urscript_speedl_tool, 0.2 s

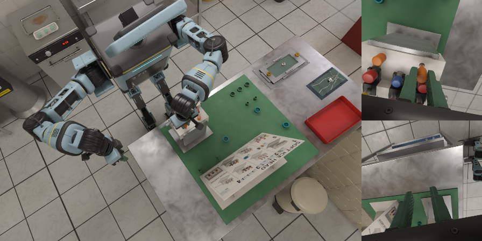R -299 899 211, 22 98 -1, -56 13 82, 29. L -37 937 359, 0 100 1, -83 1 -56, 16. Base. Camera 1180, -6 93 38, 100 6 0

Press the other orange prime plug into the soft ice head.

speedl(in_tool([0.000, 0.000, 0.000, 0.00, 0.00, 0.00]), a=5) # right
rq_move(189) # right
speedl(in_tool([0.000, 0.000, 0.024, 0.00, 0.00, 0.00]), a=5) # left
rq_move(254) # left
set_base([0.000, 0.000, 0.00])
